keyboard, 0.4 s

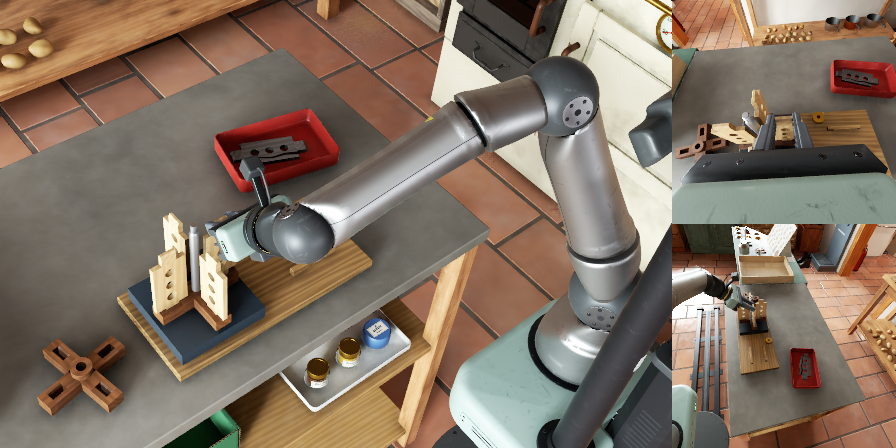R -75 991 854, -50 64 58, 76 -1 65, 23. Base. Camera 1183, 7 75 66, 100 -9 0

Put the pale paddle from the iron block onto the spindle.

> f8 x14
